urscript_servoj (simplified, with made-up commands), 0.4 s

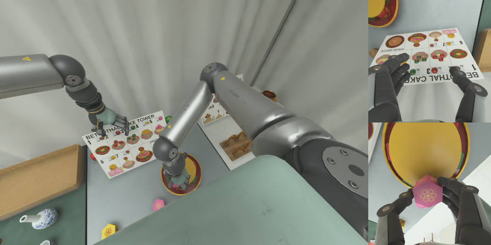R joints 87 12 -118 132 -70 -22 -15, 273 -63 145, 1 0 -100, -74 -67 -1, 52, tips 0 -38 145, 23 24 146, 0 31 147, -23 29 147. L joints 113 23 -117 97 -70 19 62, 546 126 313, 0 1 -100, 17 99 1, 84, tips 0 51 145, 23 -50 147, 0 -50 147, -23 -49 147. Torso joints 829. Base. Camera 124 -31 789, 56 -26 -79, -42 -91 0
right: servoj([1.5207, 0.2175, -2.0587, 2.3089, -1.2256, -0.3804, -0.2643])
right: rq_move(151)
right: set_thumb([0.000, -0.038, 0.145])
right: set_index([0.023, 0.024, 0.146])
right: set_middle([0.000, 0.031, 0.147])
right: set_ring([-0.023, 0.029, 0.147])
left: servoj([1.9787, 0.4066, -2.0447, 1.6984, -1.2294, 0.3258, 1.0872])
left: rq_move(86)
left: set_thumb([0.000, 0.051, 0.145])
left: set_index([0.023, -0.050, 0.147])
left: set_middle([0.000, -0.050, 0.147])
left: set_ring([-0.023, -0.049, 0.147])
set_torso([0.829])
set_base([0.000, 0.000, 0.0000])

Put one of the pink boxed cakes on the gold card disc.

right: servoj([1.5211, 0.2283, -2.0572, 2.2938, -1.2174, -0.3693, -0.2913])
right: rq_move(181)
right: set_thumb([0.000, -0.030, 0.144])
right: set_index([0.023, 0.023, 0.146])
right: set_middle([0.000, 0.023, 0.146])
right: set_ring([-0.023, 0.024, 0.146])
left: servoj([1.9702, 0.3939, -2.0520, 1.6667, -1.2268, 0.3346, 1.0690])
left: rq_move(85)
left: set_thumb([0.000, 0.052, 0.145])
left: set_ring([-0.023, -0.050, 0.147])
set_base([0.029, 0.004, -0.0627])
